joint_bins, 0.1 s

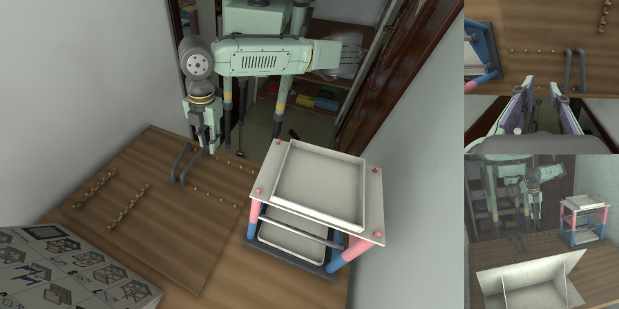R joints -63 111 73 116 -116 -96 -52, 624 1 206, 0 2 -100, -9 -100 -2, 28. Torso joints 608. Base. Camera 1006 213 643, -62 -23 -75, -34 94 0

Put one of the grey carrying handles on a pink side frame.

135 119 130 134 134 128 118 60 127 128 128 128
